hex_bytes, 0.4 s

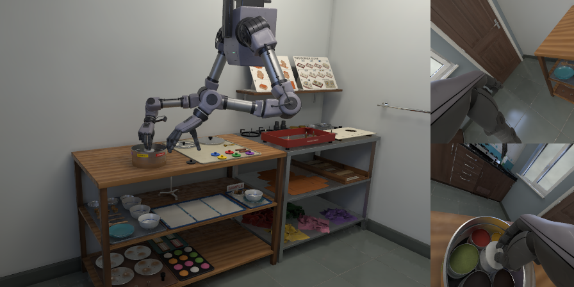R -350 498 1876, 1 100 -8, -13 -8 -99, 6, tips 15 35 124, 21 56 126, 5 55 125, -12 43 56, -28 40 51. L -114 362 1359, 0 100 0, 98 0 22, 96, tips 15 12 123, 26 -105 124, 5 -106 125, -16 -106 122, -40 -102 103. Base. Camera 593, 1 24 97, 100 -3 0

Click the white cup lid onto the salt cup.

7F87EC91C800800800FFF8037FD7FF800802801800800800800800800800800800800800800800800800000800800800800800800800800800800800800800800800800800800
